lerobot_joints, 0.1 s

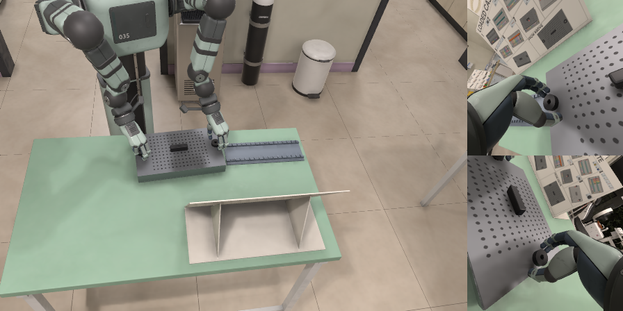R joints 117 -3 25 133 29 49 13, 383 -98 57, -1 1 -100, 98 19 0, 45, tips 12 10 105, 20 68 105, 6 68 105, -8 34 55. L joints 119 -4 19 122 33 35 31, 450 152 59, 0 0 -100, -98 -20 0, 44, tips 13 -11 104, 20 -68 105, 5 -68 105, -8 -34 55. Torso joints 830. Base. Camera 1203 -308 1048, -52 38 -77, 48 87 11
{"right_j1.pos": 116.8, "right_j2.pos": -2.8, "right_j3.pos": 25.0, "right_j4.pos": 132.7, "right_j5.pos": 28.9, "right_j6.pos": 49.4, "right_j7.pos": 12.6, "right_grip.pos": 55, "right_thumb_x.pos": 12.2, "right_thumb_y.pos": 10.5, "right_thumb_z.pos": 104.5, "right_index_x.pos": 20.2, "right_index_y.pos": 67.6, "right_index_z.pos": 105.3, "right_middle_x.pos": 5.6, "right_middle_y.pos": 68.0, "right_middle_z.pos": 105.5, "right_ring_x.pos": -8.2, "right_ring_y.pos": 33.5, "right_ring_z.pos": 55.3, "left_j1.pos": 118.9, "left_j2.pos": -4.4, "left_j3.pos": 18.9, "left_j4.pos": 122.2, "left_j5.pos": 32.7, "left_j6.pos": 35.2, "left_j7.pos": 31.2, "left_grip.pos": 55, "left_thumb_x.pos": 12.6, "left_thumb_y.pos": -10.7, "left_thumb_z.pos": 104.3, "left_index_x.pos": 20.4, "left_index_y.pos": -67.8, "left_index_z.pos": 105.2, "left_middle_x.pos": 5.4, "left_middle_y.pos": -67.7, "left_middle_z.pos": 105.5, "left_ring_x.pos": -8.4, "left_ring_y.pos": -33.5, "left_ring_z.pos": 55.3, "t1.pos": 830.4, "forward.pos": 0.0, "left.pos": 0.0, "turn_left.pos": 0.0}

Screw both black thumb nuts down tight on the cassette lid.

{"right_j1.pos": 117.8, "right_j2.pos": 4.7, "right_j3.pos": 17.2, "right_j4.pos": 132.3, "right_j5.pos": 3.4, "right_j6.pos": 47.3, "right_j7.pos": -23.2, "right_grip.pos": 55, "right_thumb_x.pos": 12.6, "right_thumb_y.pos": 10.3, "right_thumb_z.pos": 104.5, "right_index_x.pos": 20.4, "right_index_y.pos": 67.4, "right_index_z.pos": 105.3, "right_middle_x.pos": 5.6, "right_middle_y.pos": 68.1, "right_middle_z.pos": 105.4, "right_ring_x.pos": -8.2, "right_ring_y.pos": 33.5, "right_ring_z.pos": 55.4, "left_j1.pos": 117.3, "left_j2.pos": -8.3, "left_j3.pos": 22.7, "left_j4.pos": 119.0, "left_j5.pos": 43.6, "left_j6.pos": 27.0, "left_j7.pos": 49.2, "left_grip.pos": 55, "left_thumb_x.pos": 12.7, "left_thumb_y.pos": -10.8, "left_thumb_z.pos": 104.3, "left_index_x.pos": 20.4, "left_index_y.pos": -68.0, "left_index_z.pos": 105.2, "left_middle_x.pos": 5.4, "left_middle_y.pos": -68.5, "left_middle_z.pos": 105.4, "left_ring_x.pos": -8.4, "left_ring_y.pos": -33.5, "left_ring_z.pos": 55.5, "t1.pos": 831.2, "forward.pos": -0.1, "left.pos": 0.0, "turn_left.pos": 0.0}
